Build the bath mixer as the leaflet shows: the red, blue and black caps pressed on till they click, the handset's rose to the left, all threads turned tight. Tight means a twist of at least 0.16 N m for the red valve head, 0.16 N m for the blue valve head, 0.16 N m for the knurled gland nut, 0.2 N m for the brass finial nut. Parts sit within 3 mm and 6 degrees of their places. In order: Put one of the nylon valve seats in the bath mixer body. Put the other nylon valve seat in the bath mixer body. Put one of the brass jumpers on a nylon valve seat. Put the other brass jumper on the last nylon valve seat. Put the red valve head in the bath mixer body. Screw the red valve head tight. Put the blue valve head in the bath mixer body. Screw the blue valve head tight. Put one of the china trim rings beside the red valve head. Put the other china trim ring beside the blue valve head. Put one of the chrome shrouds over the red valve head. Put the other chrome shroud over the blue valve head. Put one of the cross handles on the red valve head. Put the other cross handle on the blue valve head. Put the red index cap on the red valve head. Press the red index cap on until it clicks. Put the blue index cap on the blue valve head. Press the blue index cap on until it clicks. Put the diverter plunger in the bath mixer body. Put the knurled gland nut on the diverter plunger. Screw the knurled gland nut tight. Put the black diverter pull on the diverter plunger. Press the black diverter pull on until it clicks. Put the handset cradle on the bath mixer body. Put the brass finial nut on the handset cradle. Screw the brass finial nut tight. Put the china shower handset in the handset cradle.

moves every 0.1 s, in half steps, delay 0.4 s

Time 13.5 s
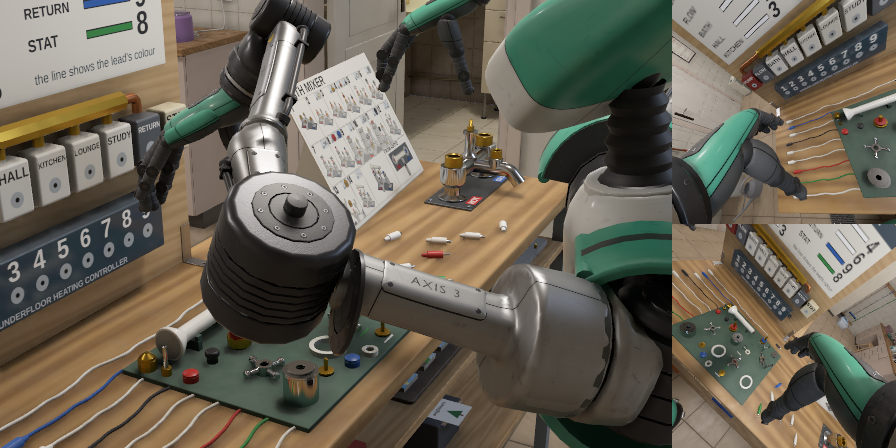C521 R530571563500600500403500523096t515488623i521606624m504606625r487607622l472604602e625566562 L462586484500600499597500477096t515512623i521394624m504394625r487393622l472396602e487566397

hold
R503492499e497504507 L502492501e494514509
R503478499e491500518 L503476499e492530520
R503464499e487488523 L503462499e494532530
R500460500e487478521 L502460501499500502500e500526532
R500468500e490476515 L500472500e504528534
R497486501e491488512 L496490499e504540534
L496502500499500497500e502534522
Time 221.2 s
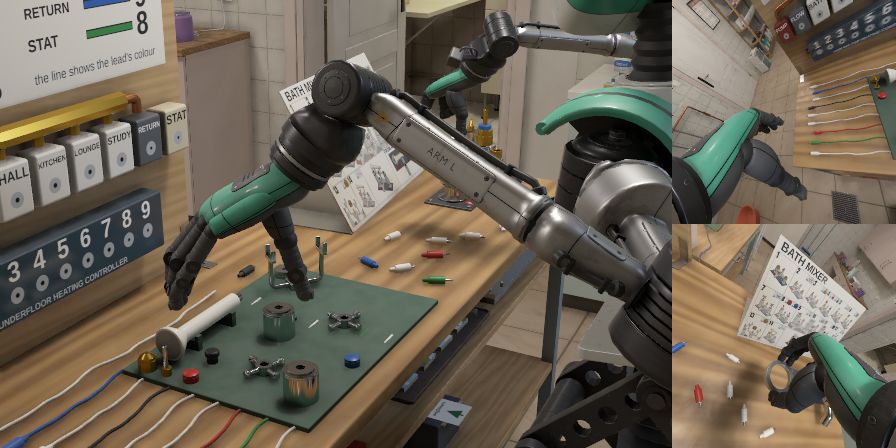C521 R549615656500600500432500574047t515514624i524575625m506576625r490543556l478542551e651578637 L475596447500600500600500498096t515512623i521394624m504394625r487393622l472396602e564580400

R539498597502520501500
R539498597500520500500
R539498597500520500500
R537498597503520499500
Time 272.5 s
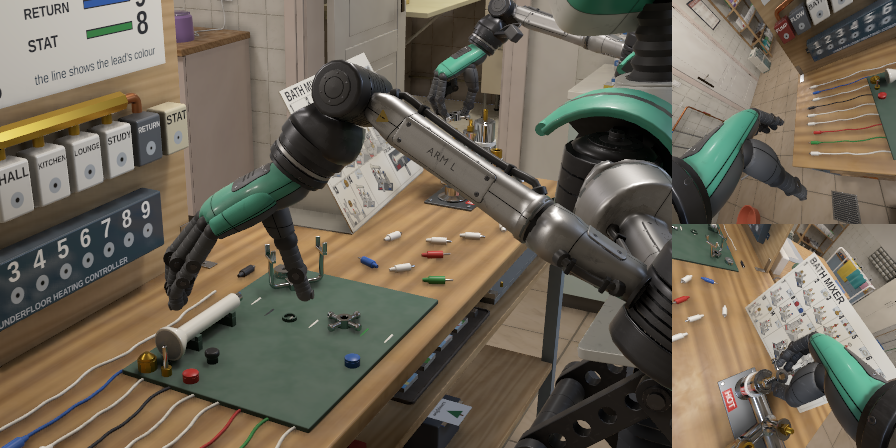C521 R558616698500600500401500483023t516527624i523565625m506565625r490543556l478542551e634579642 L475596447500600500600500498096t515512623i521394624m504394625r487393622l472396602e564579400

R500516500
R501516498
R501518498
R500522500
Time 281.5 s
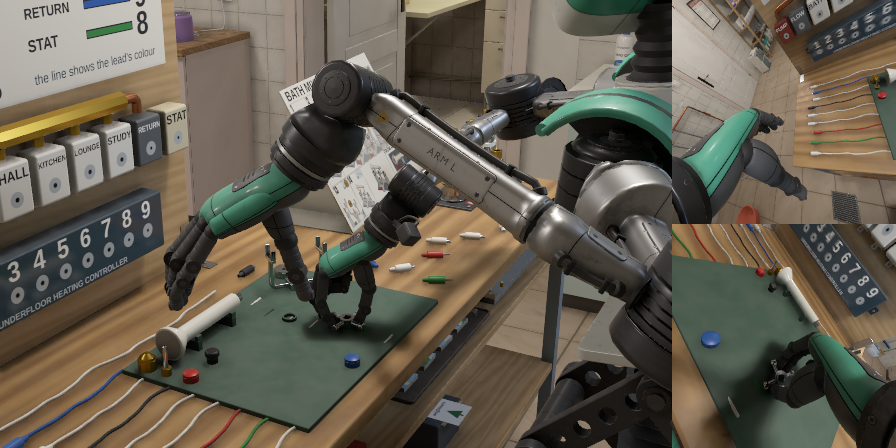C521 R500658555500600500400500498025t515524624i523564625m506564625r490540565l479539559e574595623 L475596447500600500600500498096t515512623i521394624m504394625r487393622l472396602e564580400

R497472501r500500497l500500498
R497446501t500508498i500497499m499496498r500500497l501501498
R500426500r500501497l501501498
R502412501t500509498i500496499m499495498l500501498e498454506
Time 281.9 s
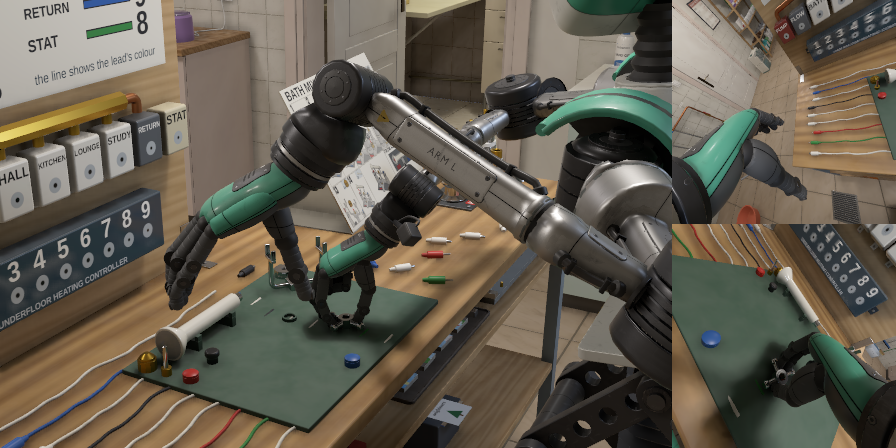C521 R500656555500600500400500498022t515527624i523564625m507564625r490540561l479540555e574595624 L475596447500600500600500498096t515512623i521394624m504394625r487393622l472396602e564580400

R504406501t500510498m500494498r500501498l500500498e500450506
R506406511501502498500t501511497i500495499l500501498e506454511
R509412525501506498500r499501499l500501499e514458514
R517420539500508500500e529462524
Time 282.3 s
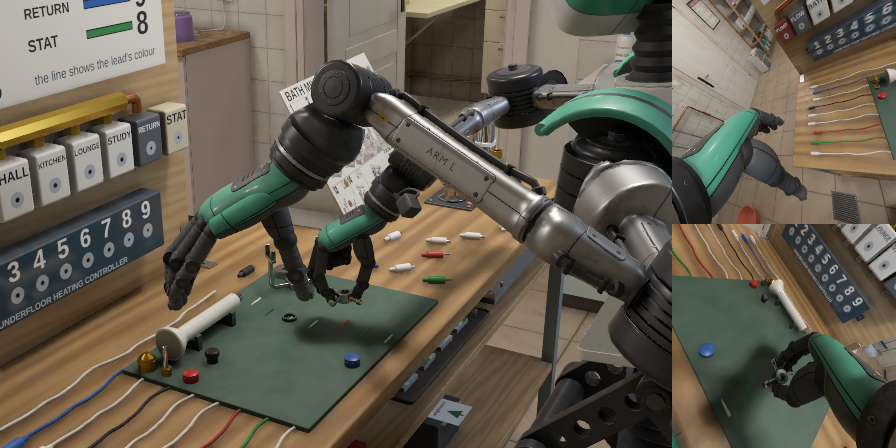C521 R500643555499600500400499498023t514526624i523564625m506564625r490541558l479541553e574588625 L475596447500600500600500498096t515512623i521394624m504394625r487393622l472396602e564579400

R521428545498510499500r499501499
R519446540498508499500
R512462529501506498500
R505482515
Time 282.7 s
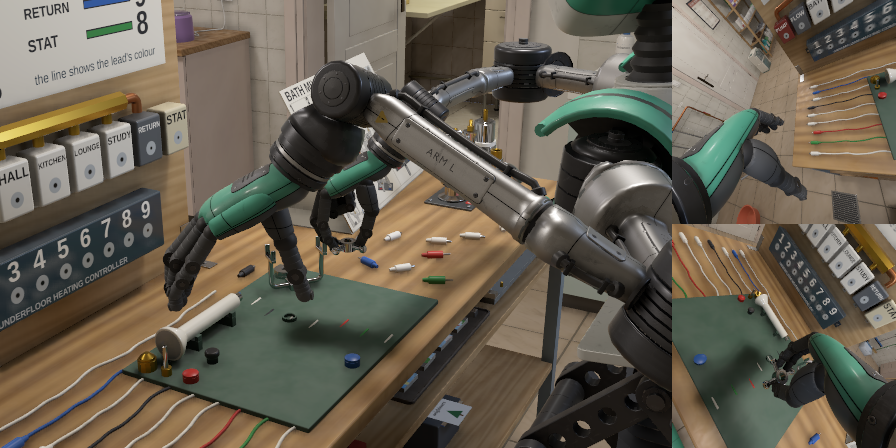C521 R503622561499600500400499503022t514527624i524564625m507564625r490542557l478542551e578579628 L475596447500600500600500498096t515512623i521394624m504394625r487393622l472396602e564579400

R500494504
hold
hold
hold
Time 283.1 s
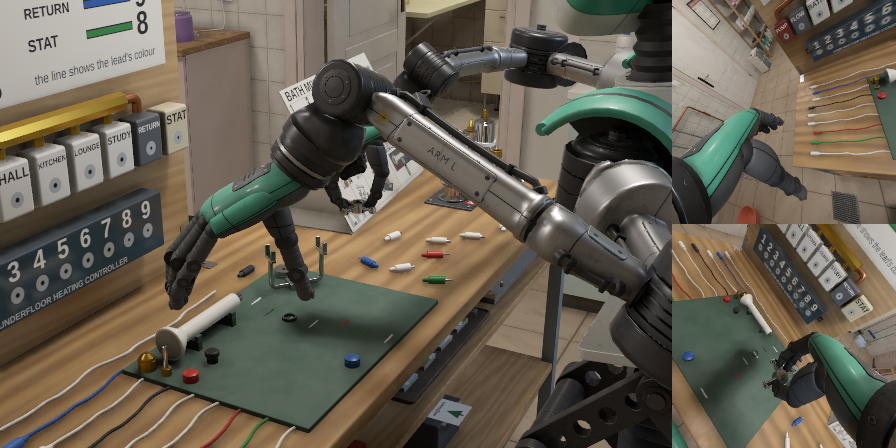C521 R505615566500600500400500507022t514527624i524564625m507564625r490542556l478542551e582575632 L475596447500600500600500498096t515512623i521394624m504394625r487393622l472396602e564580400

R508498518500504500500
R518498542500510500500
R530498566500516500500
R538500584500520500500e570502535
R543500597500522500500e587498537
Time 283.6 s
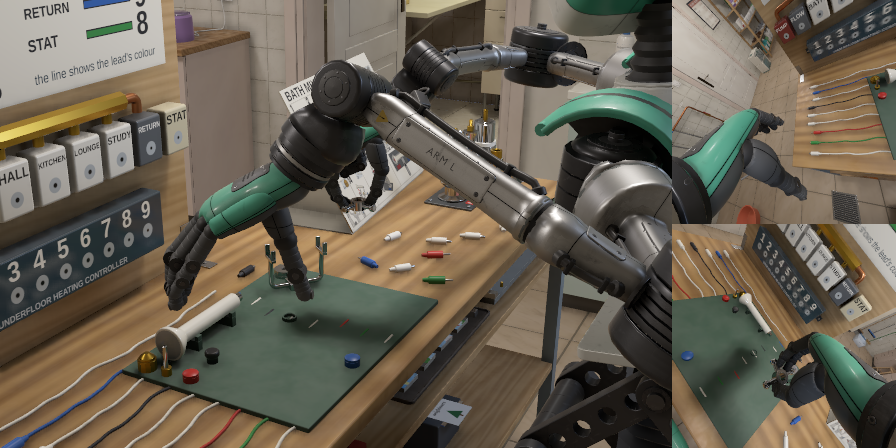C521 R505615566500600500400500507022t514527624i524564625m507564625r490542556l478542551e583575632 L475596447500600500600500498096t515512623i521394624m504394625r487393622l472396602e564580400

R544498600500522500500e588498529
R544498600500522500500
R544498601501522498500
R544500601501522498500
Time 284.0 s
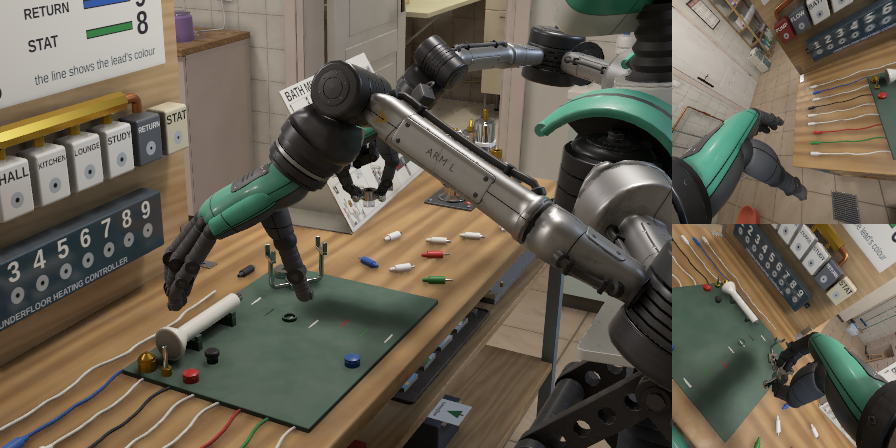C521 R512615582500600500402500519022t514527624i524564625m507564625r490542556l478542551e598576639 L475596447500600500600500498096t515512623i521394624m504394625r487393622l472396602e564580400

R544500600500524500500
R544500600500524500500
R544498601501522498500
R544498601501522498500
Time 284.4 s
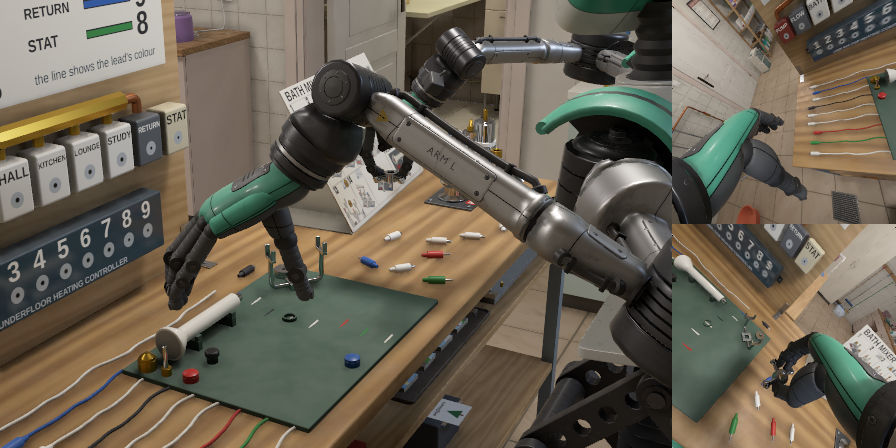C521 R523615606500600500407500537022t514527624i524564625m507564625r490542556l478542551e617577643 L475596447500600500600500498096t515512623i521394624m504394625r487393622l472396602e564579400

R544500600503524499500
R544500600502524501500
R544498600500522500500
R544498600500522500500
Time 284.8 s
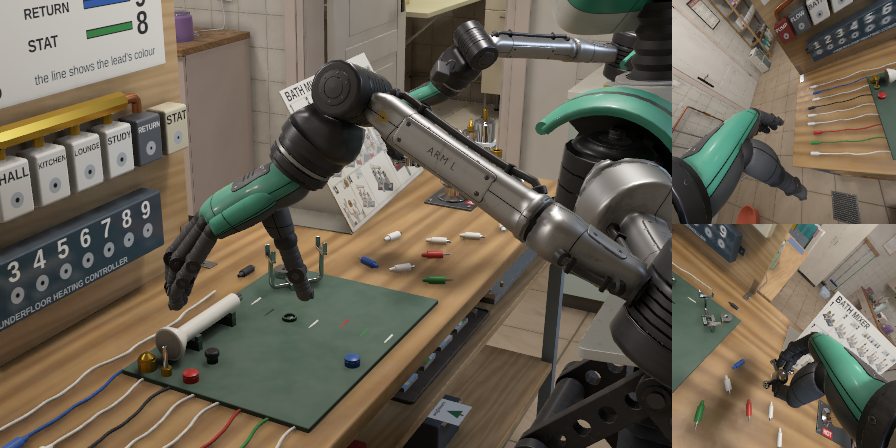C521 R532615628500600500415500553022t514527624i524564625m507564625r490542556l478542551e634578642 L475596447500600500600500498096t515512623i521394624m504394625r487393622l472396602e564579400

R544498601501524498500t502511498m499493498r500501499
R544500600501524498500
R544500600502524501500
R544498600502524501500
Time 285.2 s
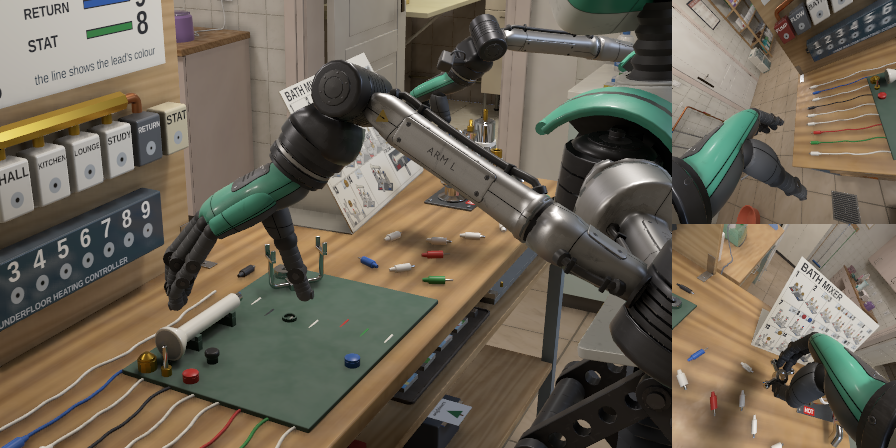C521 R541615647500600500424500565022t514527624i524564625m507564625r490542556l478542551e645578640 L475596447500600500600500498096t515512623i521394624m504394625r487393622l472396602e564579400

R544498600500522500500
R544500600500522500500
R544500600503524499500
R544498600503524499500
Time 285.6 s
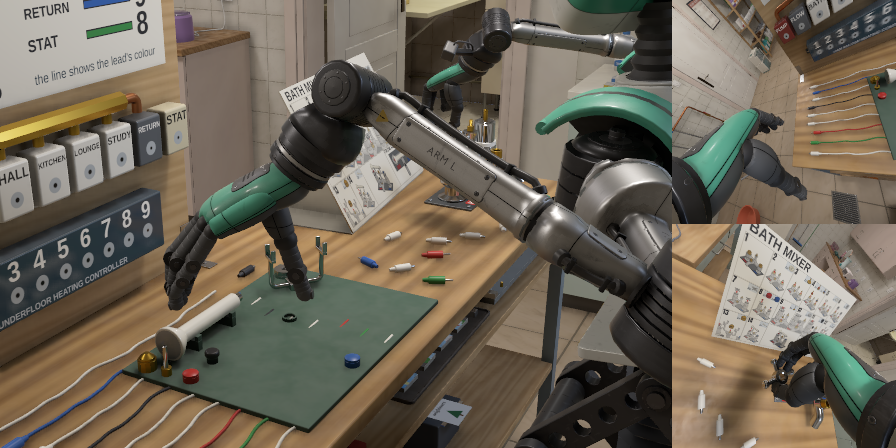C521 R551615669500600500437500578022t515526624i524564625m507564625r490543556l478542551e650578638 L475596447500600500600500498096t515512623i521394624m504394625r487393622l472396602e564579400

R544498600502522501500
R544498600502522501500
R542498599503524499500t500511497
R542498601503524499500
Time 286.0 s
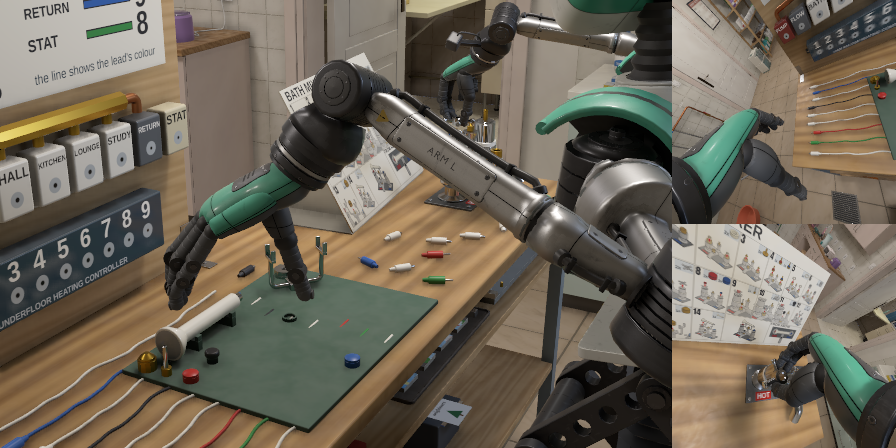C521 R561615693500600500453500588022t515526624i524564625m507564625r490543556l478542551e650578638 L475596447500600500600500498096t515512623i521394624m504394625r487393622l472396602e564579400

R542498601502522501500e461494512 Le502500501
R541498596502522501500
R538496588502522501500
R529500568503516499500
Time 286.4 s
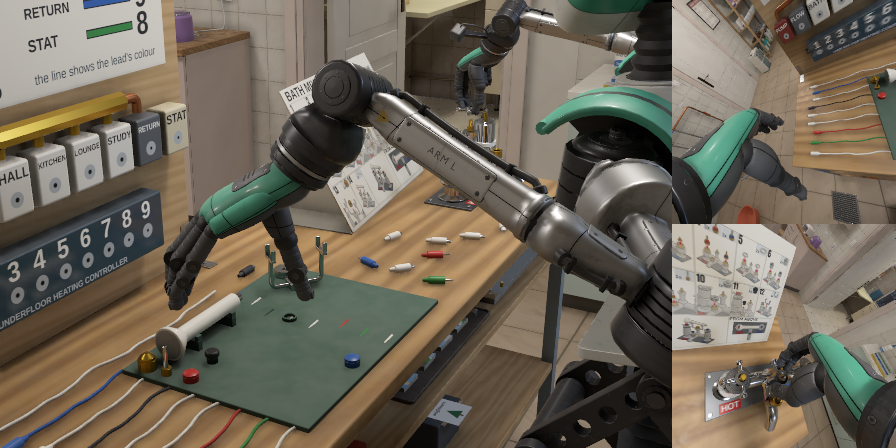C521 R570615712500600500467500594022t515526624i524564625m507564625r490543556l478542551e645579640 L475596447500600500600500498096t515512623i521394624m504394625r487393622l472396602e564579400

R518498546503510499500
R508496523503506499500
hold
hold
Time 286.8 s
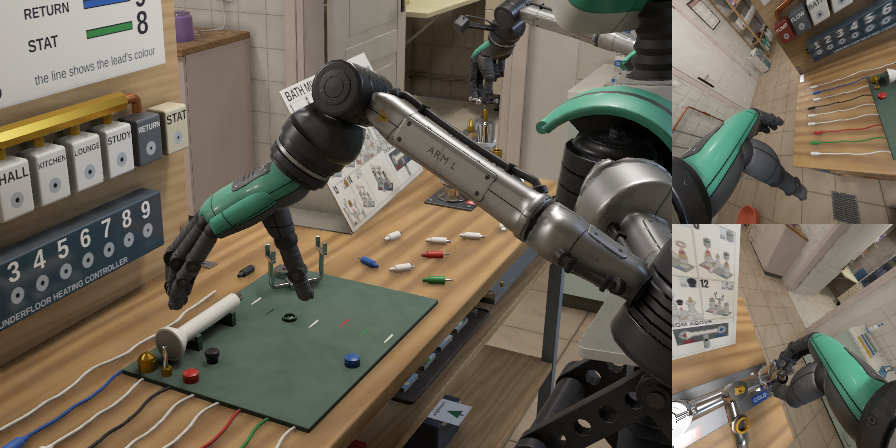C521 R580615734500600499483501599022t514526624i524564625m507564625r490543556l478542551e634578642 L475596447500600500600500498096t515512623i521394624m504394625r487393622l472396602e564579400

hold
hold
hold
hold
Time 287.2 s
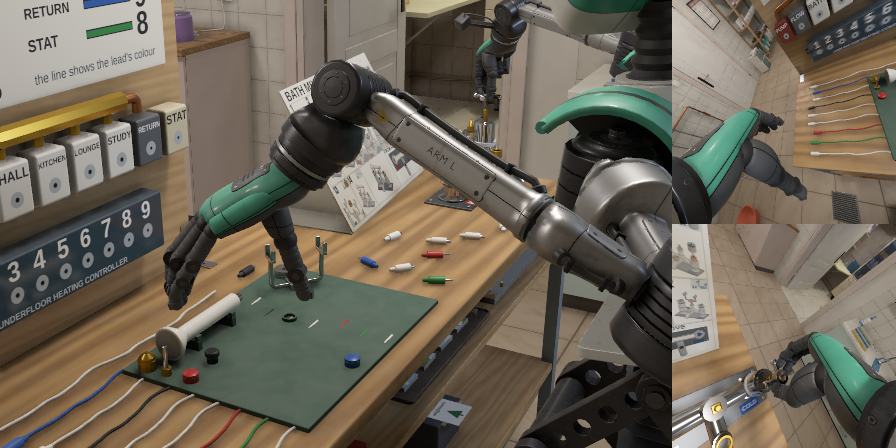C521 R581615737500600500486500599022t514526624i524564625m507564625r490543556l478542551e632578643 L475596447500600500600500498096t515512623i521394624m504394625r487393622l472396602e564579400

hold
R497498501
hold
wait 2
R499510502499494502500
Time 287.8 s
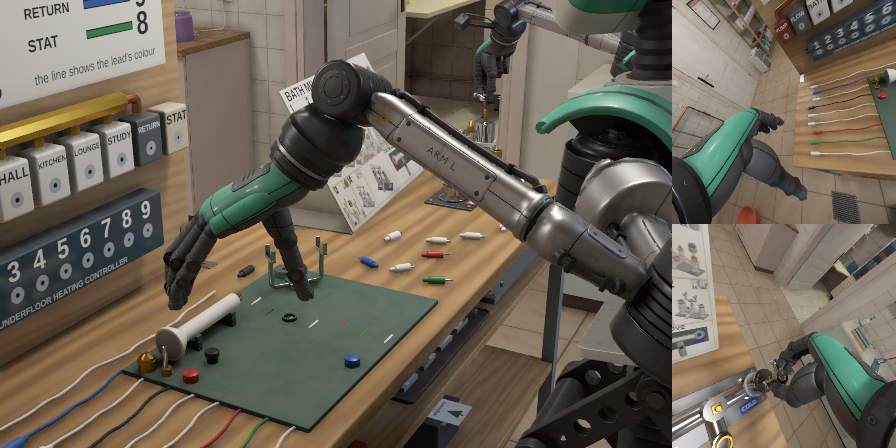C521 R581615737500600501486500599022t514526624i524564625m507564625r490543556l478542551e631578643 L475596447500600500600500498096t515512623i521394624m504394625r487393622l472396602e564579400

R498522506499490502500
R498524506498492499500
R499520504
R500516500500498500500
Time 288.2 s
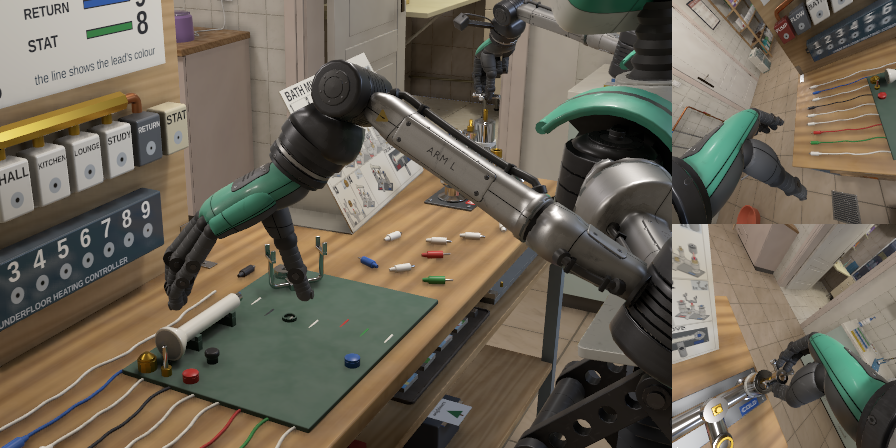C521 R580615737500600500484500599022t514526624i524564625m507564625r490543556l478542551e631578643 L475596447500600500600500498096t515512623i521394624m504394625r487393622l472396602e564579400

R500514500
R501518498
R501524498
R500524500
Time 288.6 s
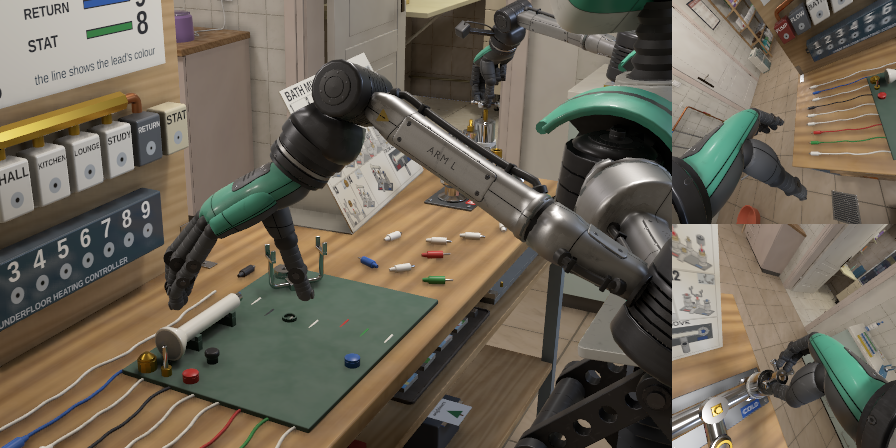C521 R580620738500600500480500598022t514526624i524564625m507564625r490543556l478542551e630579643 L475596448500600500600500498096t515512623i521394624m504394625r487393622l472396602e564579400

R497516501t502511498m499493497
R498508499
hold
hold
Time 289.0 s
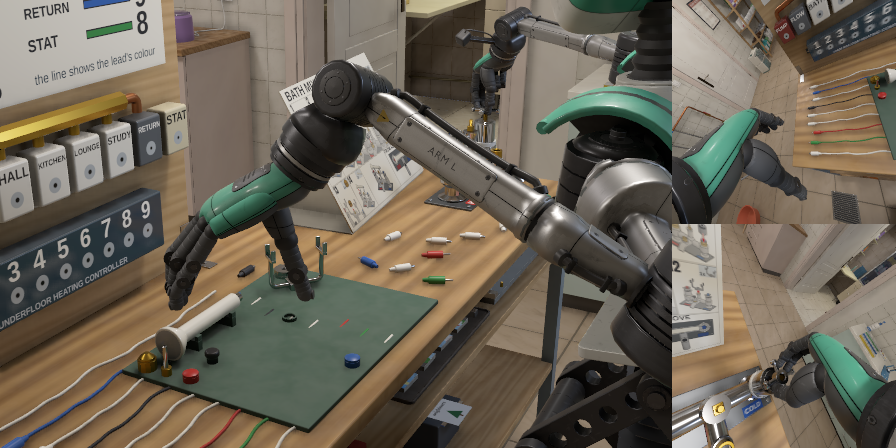C521 R580624738500600500480500598022t514526624i524564625m507564625r490543556l478542551e631580643 L475596447500600500600500498096t515512623i521394624m504394625r487393622l472396602e564579400

hold
R500498500500504500500
R498498499500506500500
R498498499500508500500
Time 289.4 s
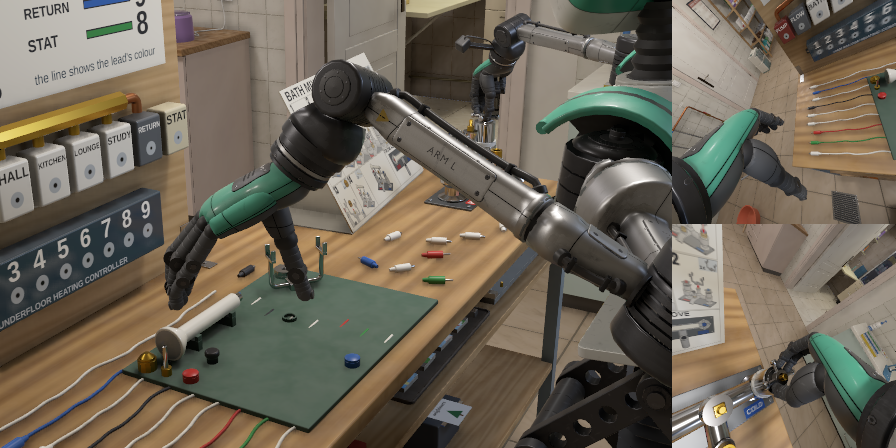C521 R580626738500600500480500598022t514526624i524563625m507564625r490543556l478542551e631581643 L475596447500600500600500498096t515512623i521394624m504394625r487393622l472396602e564579400

R498498499500508500500
hold
hold
Rt502509498i500497499m499495498
